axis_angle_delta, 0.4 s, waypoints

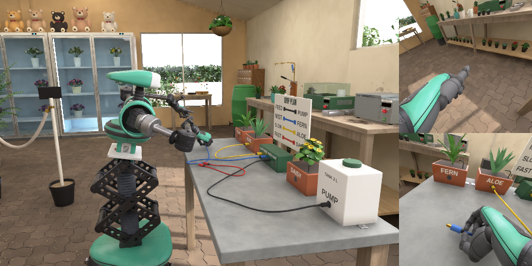R 489 4 863, 15 41 -90, 97 -26 4, 0, tips 18 36 107, 19 53 108, 6 44 66, -10 40 59, -21 40 53. L 437 456 968, 31 -21 -93, -56 -83 0, 0, tips 65 -96 80, 22 -56 84, 5 -57 88, -12 -53 84, -29 -50 73. Base. Camera 91 -1709 1324, 20 96 -21, 98 -21 -2

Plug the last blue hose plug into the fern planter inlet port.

right position: -0.2 -0.8 4.3; thumb: 0.1 1.2 -0.6; index: 0.2 -1.1 -0.7; middle: 0.0 0.1 -0.3; ring: 0.0 0.1 -0.2; little: 0.0 0.1 -0.2
left position: 0.0 0.0 0.0; thumb: 0.0 0.0 0.0; index: 0.0 -0.1 0.0; middle: 0.0 0.0 0.0; ring: 0.0 0.0 0.0; little: 0.0 0.1 0.0
base: 0.0 0.0 0.0
